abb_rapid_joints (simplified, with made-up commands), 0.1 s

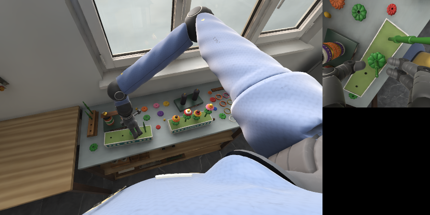R joints 87 11 -120 113 -63 -14 -15, 538 60 854, 0 1 -100, -91 -42 0, 52, tips 0 -38 162, 15 36 163, -15 37 163. Torso joints 848. Base. Head -15 55. Camera 128 -22 1652, 55 -15 -82, -26 -97 0
MoveAbsJ [87.4,11.0,-119.5,113.1,-62.6,-14.1,-15.5], v10, fine, tool0;
g_MoveTo 51.9;
Set_thumb [0.0,-37.8,162.2];
Set_index [15.2,36.3,163.1];
Set_middle [-15.2,36.9,163.5];
Set_torso [847.9];
Set_base [0.0,0.0,0.0];
Set_head [-15.0,55.0];

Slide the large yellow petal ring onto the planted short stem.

MoveAbsJ [90.7,11.6,-117.4,116.1,-64.6,-11.3,-13.1], v300, fine, tool0;
g_MoveTo 51.6;
Set_thumb [0.0,-37.9,162.2];
Set_index [15.2,36.1,163.6];
Set_middle [-15.2,37.2,163.6];
Set_torso [850.0];
Set_head [-14.9,54.9];
